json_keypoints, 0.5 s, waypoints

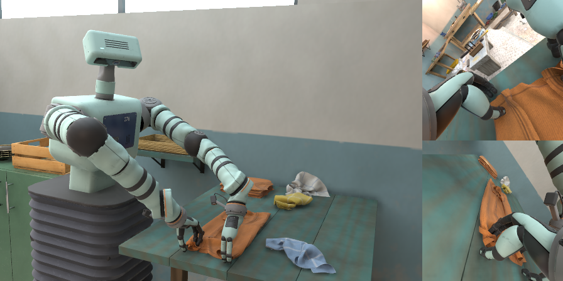R 439 -106 816, 5 13 -99, 34 93 14, 32, tips 13 17 104, 18 62 105, 4 62 105. L 566 -115 815, -2 11 -99, -21 97 11, 32, tips 12 -17 105, 18 -61 105, 3 -62 106. Base. Camera 944 -1110 1324, -40 90 -16, 91 41 3
{"right": {"points": [433.5, -121.6, 934.5, 430.7, -130.6, 812.1, 448.3, -81.9, 819.2], "thumb": [12.7, 17.0, 104.4], "index": [17.8, 61.8, 104.8], "middle": [3.7, 61.9, 105.1]}, "left": {"points": [568.7, -127.5, 934.2, 560.3, -89.9, 817.7, 571.2, -140.0, 812.1], "thumb": [12.1, -17.3, 104.5], "index": [17.6, -61.1, 105.2], "middle": [3.0, -61.9, 105.7]}, "base": [0.0, 0.0, 0.000]}

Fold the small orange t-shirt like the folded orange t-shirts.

{"right": {"points": [433.7, -121.9, 930.7, 430.3, -130.0, 808.2, 447.8, -81.7, 815.6], "thumb": [12.6, 17.3, 104.4], "index": [17.6, 61.9, 104.6]}, "left": {"points": [568.6, -127.6, 930.6, 560.3, -89.5, 814.2, 571.3, -140.1, 808.5], "thumb": [12.3, -17.3, 104.5], "index": [17.5, -61.8, 105.0], "middle": [4.0, -61.5, 105.3]}, "base": [0.1, 0.0, 0.000]}
